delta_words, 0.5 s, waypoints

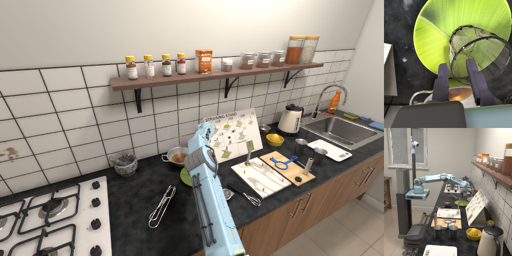R 56 644 789, -7 99 -9, -55 -11 -83, 25. Base. Camera 732, 0 48 88, 100 0 0

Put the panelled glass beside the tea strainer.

R left 3 down 10 near 4 tipaway 0
